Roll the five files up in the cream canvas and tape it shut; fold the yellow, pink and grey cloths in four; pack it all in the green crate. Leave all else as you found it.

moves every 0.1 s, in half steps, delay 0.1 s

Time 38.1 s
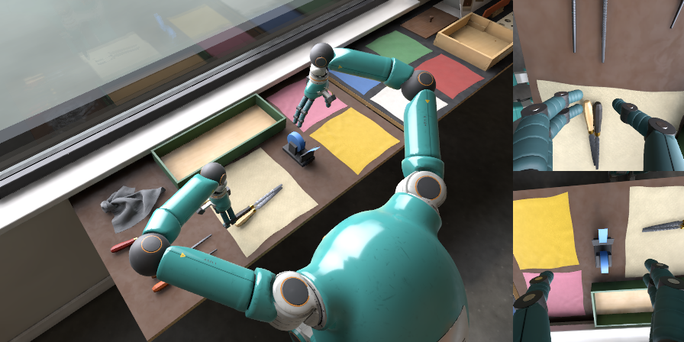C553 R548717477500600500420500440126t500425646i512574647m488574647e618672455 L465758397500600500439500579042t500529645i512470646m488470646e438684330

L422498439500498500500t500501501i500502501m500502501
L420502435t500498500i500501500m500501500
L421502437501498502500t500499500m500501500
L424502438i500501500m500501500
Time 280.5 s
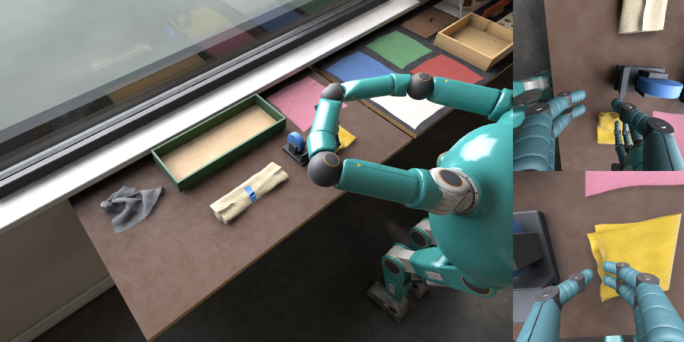C553 R566766492499600500581500558013t500484646i512514647m488514647e641704494 L557744462500600500437500577037t500527645i512474646m488474646e543684388

R522468516499514498500
R516480512
R506492504500502500500
hold
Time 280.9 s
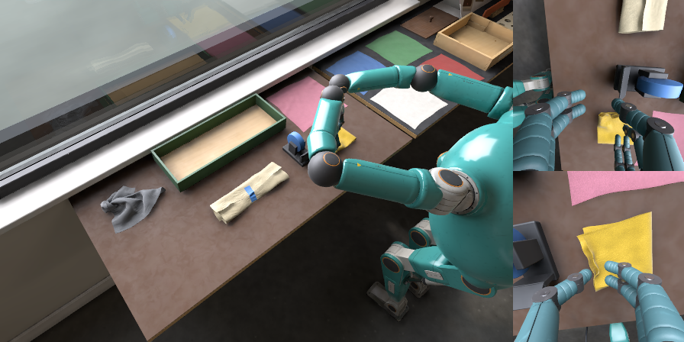C553 R570760495500600500586500551017t500482646i512517647m488517647e645700500 L557744462500600500437500577037t500527645i512474646m488474646e543684388

hold
B501500500
B508502498
B522505495
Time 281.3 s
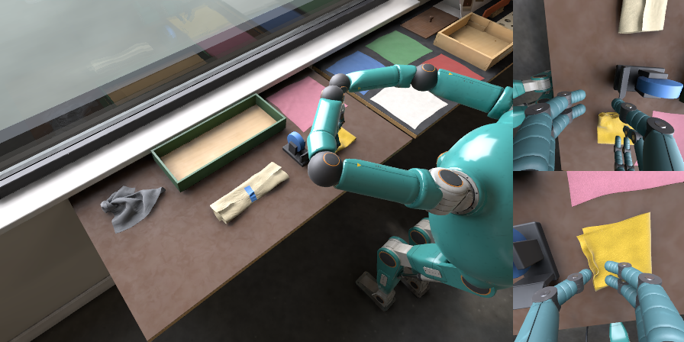C553 R570759495500600500586500551018t500482646i512517647m488517647e645700500 L557744463500600500437500577037t500527645i512474646m488474646e543684388

B537509492
B548511491
B553512489
B552512489
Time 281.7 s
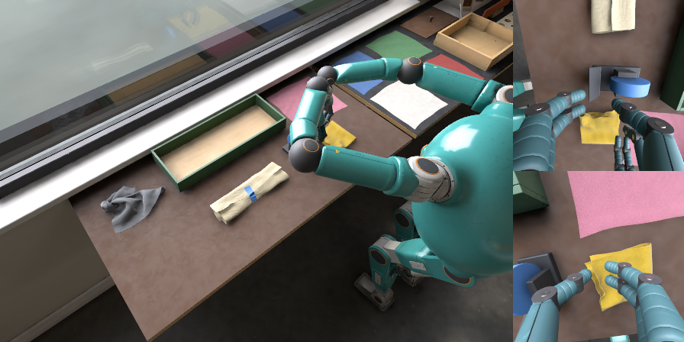C553 R558760509500600500587500549018t500482646i512517647m488517647e635700510 L545744476500600500439500579037t500527645i512474646m488474646e531684400

B546511490
B535508493
B521505496
hold
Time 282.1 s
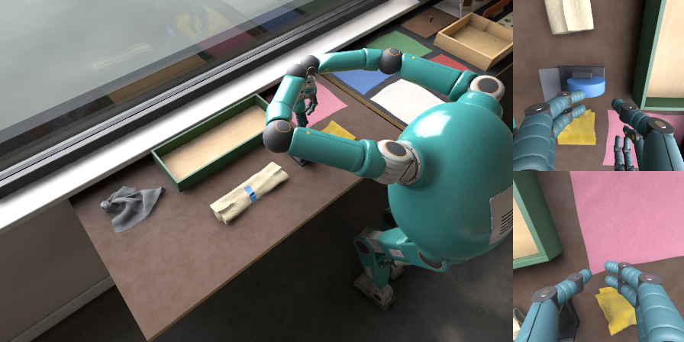C553 R546760524500600500588500547018t500482646i512517647m488517647e622700524 L531745492501600500441501581037t500527645i512474646m488474646e514684418

R504496494
hold
hold
hold
